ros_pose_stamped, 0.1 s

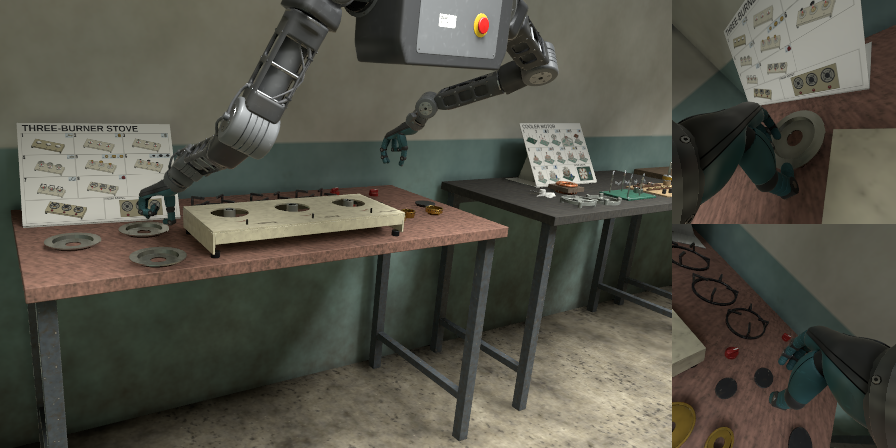R 479 -402 174, 0 0 -100, 99 17 0, 45, tips 15 17 124, 24 76 126, 6 77 126, -10 40 66. L 549 399 40, 11 6 -99, -85 -51 -13, 26, tips 16 -18 107, 16 -75 107, 6 -43 74, -10 -40 66. Base. Camera -907 965 490, 74 -61 -27, -62 -78 6
right_pose: {position: {x: 0.4793, y: -0.4021, z: 0.1745}, orientation: {x: -0.644, y: -0.765, z: 0.000, w: 0.001}}
right_gripper: {position: 0.0448}
right_thumb: {thumb_x: 0.0152, thumb_y: 0.0169, thumb_z: 0.1245}
right_index: {index_x: 0.0237, index_y: 0.0765, index_z: 0.1255}
right_middle: {middle_x: 0.0060, middle_y: 0.0769, middle_z: 0.1256}
right_ring: {ring_x: -0.0098, ring_y: 0.0404, ring_z: 0.0656}
left_pose: {position: {x: 0.5493, y: 0.3987, z: 0.0402}, orientation: {x: -0.868, y: 0.492, z: -0.033, w: 0.054}}
left_gripper: {position: 0.0259}
left_thumb: {thumb_x: 0.0162, thumb_y: -0.0184, thumb_z: 0.1067}
left_index: {index_x: 0.0164, index_y: -0.0752, index_z: 0.1072}
left_middle: {middle_x: 0.0061, middle_y: -0.0434, middle_z: 0.0743}
left_ring: {ring_x: -0.0099, ring_y: -0.0403, ring_z: 0.0663}
base: {forward: 0.0000, left: 0.0000, turn_left: 0.000}

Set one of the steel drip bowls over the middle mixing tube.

right_pose: {position: {x: 0.4791, y: -0.4022, z: 0.1745}, orientation: {x: -0.645, y: -0.765, z: 0.001, w: 0.001}}
right_gripper: {position: 0.0446}
right_thumb: {thumb_x: 0.0154, thumb_y: 0.0172, thumb_z: 0.1245}
right_middle: {middle_x: 0.0060, middle_y: 0.0774, middle_z: 0.1256}
right_ring: {ring_x: -0.0098, ring_y: 0.0407, ring_z: 0.0649}
left_pose: {position: {x: 0.5521, y: 0.3917, z: 0.0192}, orientation: {x: -0.870, y: 0.490, z: -0.033, w: 0.053}}
left_gripper: {position: 0.0261}
left_thumb: {thumb_x: 0.0168, thumb_y: -0.0185, thumb_z: 0.1064}
left_index: {index_x: 0.0164, index_y: -0.0750, index_z: 0.1073}
left_middle: {middle_x: 0.0061, middle_y: -0.0434, middle_z: 0.0744}
left_ring: {ring_x: -0.0099, ring_y: -0.0403, ring_z: 0.0664}
base: {forward: -0.0002, left: 0.0001, turn_left: 0.000}
